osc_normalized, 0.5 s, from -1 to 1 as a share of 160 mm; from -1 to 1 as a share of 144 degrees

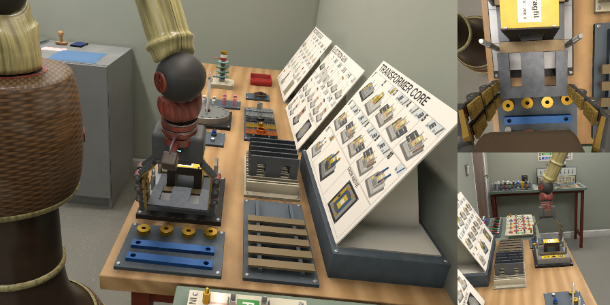R 338 -459 49, 7 17 -98, 90 -43 -1, 119. Base. Camera 113 -1156 498, 39 83 -41, 92 -39 9

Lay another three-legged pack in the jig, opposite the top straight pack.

[0.045, 0.103, -0.039, -0.007, -0.001, 0.000, -0.66, 0.000, 0.000, 0.000]
